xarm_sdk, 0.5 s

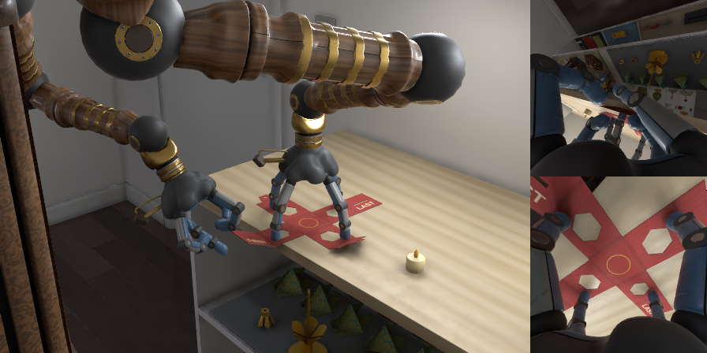R 602 -4 17, 0 0 -100, 99 11 0, 192, tips 0 -106 179, 105 -1 179, 0 106 179, -105 1 179. L 378 23 14, 25 -51 -82, -37 74 -57, 14, tips 0 0 179, 34 0 132, 0 -34 132, -34 0 132. Base. Camera -297 -961 725, 57 71 -42, 77 -64 -2
right.set_servo_cartesian([601.9, -4.2, 17.0, 179.9, 0.0, 96.0])
right.set_gripper_position(835)
right.move_thumb(0.0, -105.7, 178.6)
right.move_index(105.3, -0.6, 178.5)
right.move_middle(-0.4, 105.9, 178.9)
right.move_ring(-105.3, 0.7, 178.8)
left.set_servo_cartesian([377.7, 23.2, 14.0, -145.5, -0.3, -153.3])
left.set_gripper_position(61)
left.move_thumb(0.0, -0.4, 178.7)
left.move_index(34.3, -0.2, 132.4)
left.move_middle(0.0, -34.1, 131.9)
left.move_ring(-34.4, 0.0, 131.9)
base.move(0.0, 0.0, 0.0)

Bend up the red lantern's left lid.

right.set_servo_cartesian([601.6, -5.0, 12.6, 180.0, 0.1, 98.9])
right.set_gripper_position(815)
right.move_thumb(0.0, -104.0, 179.0)
right.move_index(104.3, 0.0, 179.3)
right.move_middle(-0.2, 103.1, 179.8)
right.move_ring(-104.3, -0.3, 179.8)
left.set_servo_cartesian([377.2, 23.7, 13.3, -145.9, 0.1, -153.3])
left.set_gripper_position(62)
left.move_thumb(0.0, -0.4, 178.2)
left.move_index(34.2, 0.1, 132.7)
left.move_middle(0.0, -34.2, 131.8)
left.move_ring(-34.4, 0.0, 131.8)
base.move(0.0, -0.2, 0.0)
